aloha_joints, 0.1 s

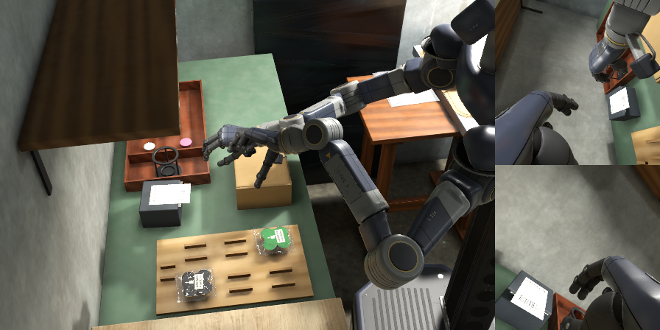R joints 16 57 -67 79 -11 -55 62, 699 -29 176, 63 2 -78, 77 6 63, 30, tips 15 24 124, 24 69 125, 6 69 125, -10 40 66, -22 39 59. L joints 44 87 -65 101 60 -65 -11, 594 139 313, 59 22 -78, -53 83 -17, 96, tips 15 12 123, 24 -106 124, 6 -106 125, -10 -40 66, -21 -39 60. Torso joints 541. Base. Camera 485 1127 1250, 8 -72 -69, -100 -6 -4
[0.772, 1.516, -1.130, 1.755, 1.044, -1.134, -0.197, 1.00, 0.015, 0.012, 0.123, 0.024, -0.106, 0.124, 0.006, -0.106, 0.125, -0.010, -0.040, 0.066, -0.021, -0.039, 0.060, 0.272, 0.989, -1.167, 1.376, -0.197, -0.961, 1.089, 0.31, 0.015, 0.024, 0.124, 0.024, 0.069, 0.125, 0.006, 0.069, 0.125, -0.010, 0.040, 0.066, -0.022, 0.039, 0.059, 0.541, 0.000, 0.000, 0.000]

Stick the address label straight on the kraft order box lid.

[0.771, 1.520, -1.129, 1.754, 1.046, -1.137, -0.197, 1.00, 0.015, 0.012, 0.123, 0.024, -0.106, 0.124, 0.006, -0.106, 0.125, -0.010, -0.040, 0.067, -0.021, -0.039, 0.060, 0.138, 1.022, -1.150, 1.131, -0.307, -0.861, 1.205, 0.31, 0.015, 0.025, 0.124, 0.024, 0.069, 0.125, 0.006, 0.070, 0.125, -0.010, 0.040, 0.066, -0.021, 0.039, 0.060, 0.541, 0.000, 0.000, 0.000]
